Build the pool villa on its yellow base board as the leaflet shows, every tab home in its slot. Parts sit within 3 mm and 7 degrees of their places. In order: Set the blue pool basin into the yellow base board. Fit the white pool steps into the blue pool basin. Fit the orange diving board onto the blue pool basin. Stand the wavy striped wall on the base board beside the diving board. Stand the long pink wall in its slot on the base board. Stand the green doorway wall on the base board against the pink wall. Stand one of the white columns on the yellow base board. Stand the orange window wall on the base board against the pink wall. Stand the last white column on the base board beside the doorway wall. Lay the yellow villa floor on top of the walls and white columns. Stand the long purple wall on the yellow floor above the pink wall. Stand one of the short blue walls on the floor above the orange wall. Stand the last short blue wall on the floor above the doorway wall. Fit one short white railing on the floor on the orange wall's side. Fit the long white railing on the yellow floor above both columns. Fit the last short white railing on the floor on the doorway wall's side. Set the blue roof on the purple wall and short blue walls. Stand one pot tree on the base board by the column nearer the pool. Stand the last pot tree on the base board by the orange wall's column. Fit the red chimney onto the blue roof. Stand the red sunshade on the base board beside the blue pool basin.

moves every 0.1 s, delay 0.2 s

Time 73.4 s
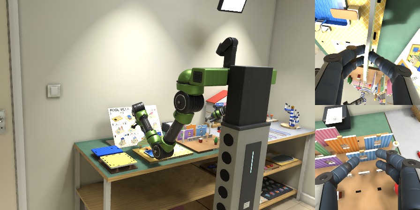C511 R610624770463560571588498547029t500476646i512522647m488522647e637646674 L488641702546588510453515587000t500508644i512492646m488491646e513637623

hold
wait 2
L500501499
L500503498
L500505498
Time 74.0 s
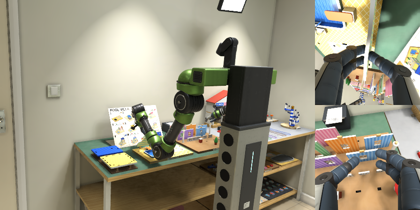C511 R610624770463560571588498547029t500476646i512522647m488522647e637646674 L488642703545588511452514587000t500508644i512492646m488491646e513638623

L500506498
L500506499
L500506499
L500506499501500499500
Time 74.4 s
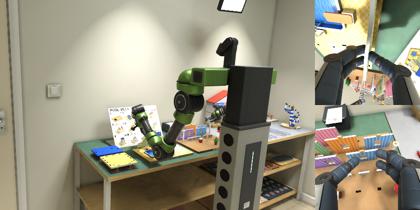C511 R611624770463560571588498547029t500476646i512522647m488522647e637646674 L488644703545588511452514587000t500508644i512492646m488491646e514638622

L500506498
L500507498
L500507498
hold
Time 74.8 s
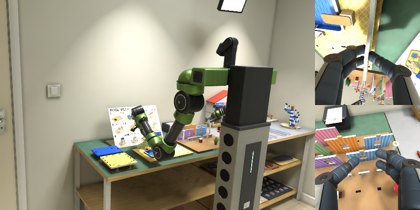C511 R611624770463560571588498547029t500476646i512522647m488522647e637646674 L488646703546588512452514587000t500508644i512492646m488491646e514639621

L500503498
hold
hold
L500501499
L500499499t500479488i500522488m500522488
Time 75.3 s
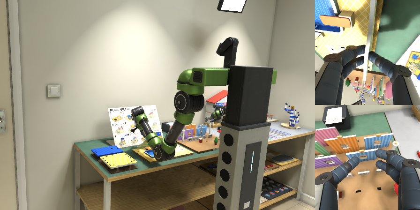C511 R611624770463560571588498547029t500476646i512522647m488522647e637646674 L488647703546588512452514587000t500508644i512492646m488491646e514639621

Lt500493497i500508497m500508497
Lt500501500i500499500m500499500
Lt500502500i500498500m500498500
Lt500502500i500497500m500497500
L500500499501500500500t500503500i500496500m500496500
Lt500507500i500494500m500494500
hold
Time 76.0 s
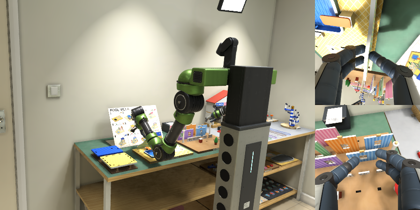C511 R610624770463560571588498547029t500476646i512522647m488522647e637646674 L488647703546588512452514587005t500511645i512489646m488489646e514639621

hold
hold
L500497500
L500487499
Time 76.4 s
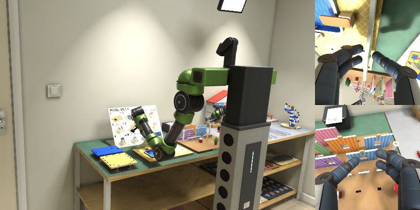C511 R611624770463560571588498547029t500476646i512522647m488522647e637646674 L488647703546588512452513587017t500518645i512483646m488483646e514639621

L501475501
L506467507
L513466517
L522471532
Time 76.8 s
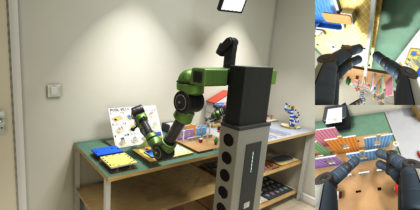C511 R610624770463560571588498547029t500476646i512522647m488522647e637646674 L488643703546588512452513587018t500518645i512483646m488483646e514639622

L531478545
L536485553
L539489557
L540491559501499501500
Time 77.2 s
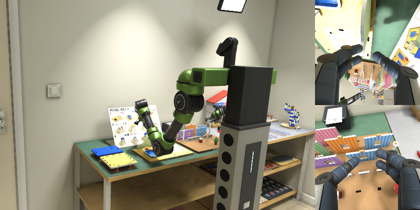C511 R610624770463560571588498547029t500476646i512522647m488522647e637646674 L494635712546588512452513587018t500518645i512483646m488483646e513634629

L541492560
L541493559
L541493559
L541493559
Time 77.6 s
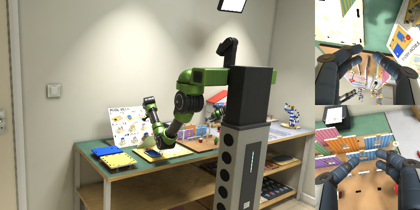C511 R611624770463560571588498547029t500476646i512522647m488522647e637646674 L507632730546588512452513587018t500518645i512483646m488483646e517629640

L540493559
L540493559
L540493559
L540493559502499501500
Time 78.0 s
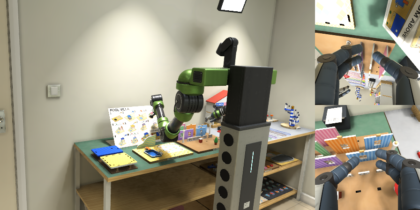C511 R611624770463560571588498547029t500476646i512522647m488522647e637646674 L520630748546588512452513587018t500518645i512483646m488483646e522621651

L540493559
L539496557
L537501554
L530511542
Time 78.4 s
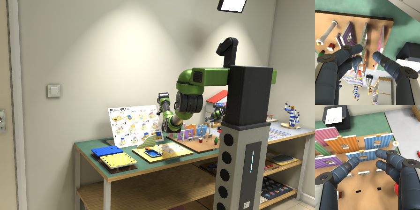C511 R611624770463560571588498547029t500476646i512522647m488522647e637646674 L533629766545588513451512587018t500518645i512483646m488483646e528609662

L521518529
L511517515
hold
hold
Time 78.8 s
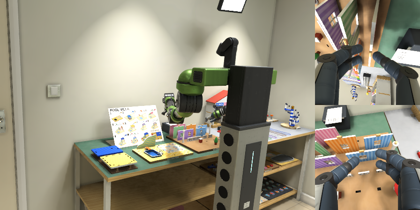C511 R611624771463560571588498547029t500476646i512522647m488522647e637646674 L542632779545588513451512586018t500518645i512483646m488483646e533596670

hold
L500500499
hold
hold
